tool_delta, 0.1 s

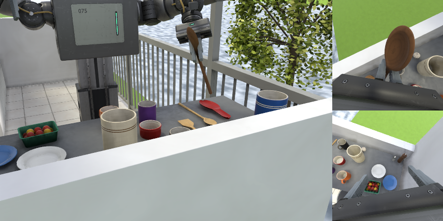R -517 66 926, 32 76 -57, -58 -31 -75, 110. L 100 205 912, 10 76 -64, -95 26 16, 11. Camera 1396, 0 39 92, 100 0 0

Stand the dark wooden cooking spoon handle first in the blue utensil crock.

R500500500500500500500 L473447498507497492490
